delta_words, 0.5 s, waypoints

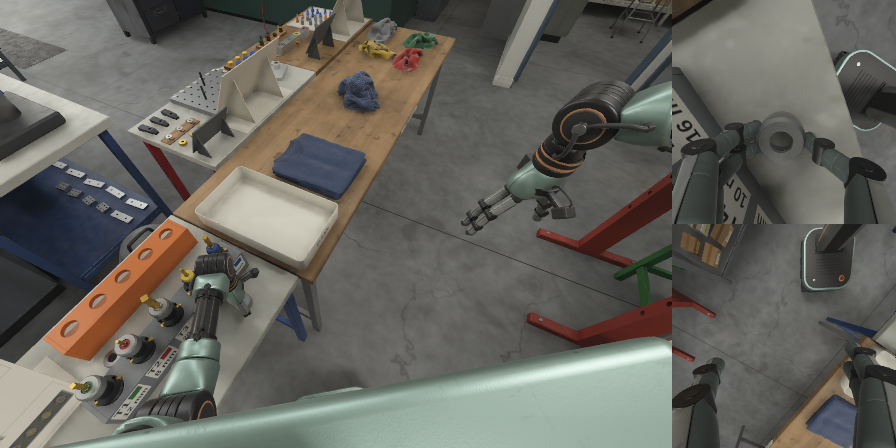R 337 455 326, 0 100 0, -99 0 -16, 126, tips 0 -75 146, 12 74 147, -12 74 147. L -281 829 288, 0 100 0, 57 0 -82, 41, tips 0 28 145, 12 -31 146, -12 -29 146. Base. Camera 875, 0 82 57, 100 0 0

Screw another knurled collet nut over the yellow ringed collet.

R near 1i500500500m500500500 L left 13 up 107 away 5 ccw 55 close 15t500477492i500521495m500519495 B500500500
